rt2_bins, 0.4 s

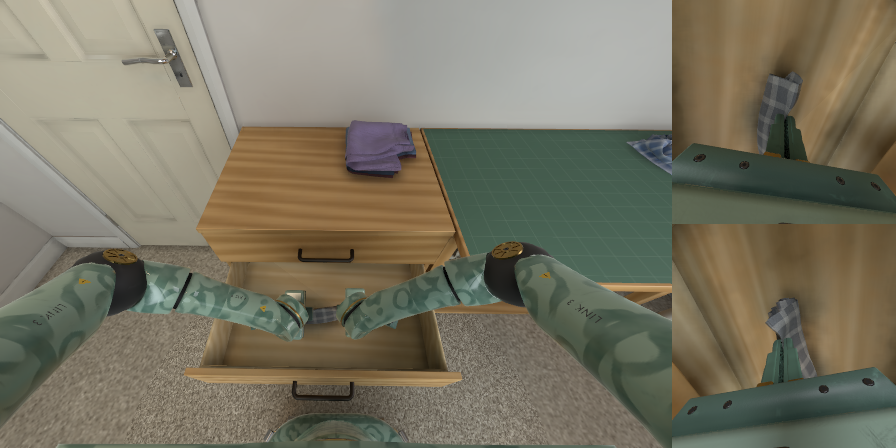R 429 -46 573, 39 0 -92, -92 1 -39, 2. L 423 103 573, 38 0 -92, 92 -1 38, 3. Base. Head 0 52. Camera 177 0 1282, 62 0 -78, 0 -100 0

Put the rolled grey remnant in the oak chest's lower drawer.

0 150 128 110 128 110 128 242 150 127 110 127 111 128 255 128 128 128 128 128
